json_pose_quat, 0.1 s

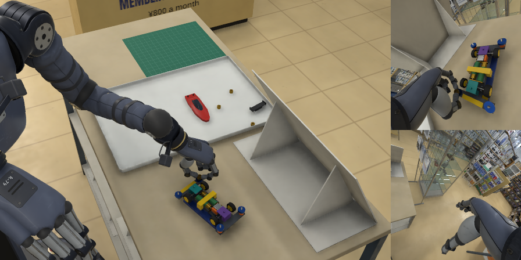R 472 -189 468, 0 0 -100, 100 0 0, 96, tips 15 -12 123, 21 106 124, 4 106 125, -13 107 122, -28 104 102. L 458 322 34, 0 0 -100, -89 -46 0, 1, tips 16 -34 107, 22 -56 108, 7 -45 69, -10 -42 63, -22 -41 57. Base. Camera 789 -418 1010, -30 65 -70, 91 42 0
{"right": {"position": [0.472, -0.189, 0.468], "rotation": [0.000, -0.708, -0.707, 0.000], "gripper": 0.096, "thumb": [0.015, -0.012, 0.123], "index": [0.021, 0.106, 0.124], "middle": [0.004, 0.106, 0.125], "ring": [-0.013, 0.107, 0.122], "little": [-0.028, 0.104, 0.102]}, "left": {"position": [0.458, 0.322, 0.034], "rotation": [0.002, -0.853, 0.522, 0.000], "gripper": 0.001, "thumb": [0.016, -0.034, 0.107], "index": [0.022, -0.056, 0.108], "middle": [0.007, -0.045, 0.069], "ring": [-0.010, -0.042, 0.063], "little": [-0.022, -0.041, 0.057]}, "base": [0.000, 0.000, 0.000]}

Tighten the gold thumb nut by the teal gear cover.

{"right": {"position": [0.473, -0.189, 0.468]}, "left": {"position": [0.458, 0.322, 0.032], "rotation": [0.000, -0.853, 0.522, 0.000], "gripper": 0.000, "thumb": [0.015, -0.044, 0.104], "index": [0.022, -0.047, 0.104], "middle": [0.007, -0.045, 0.068]}}
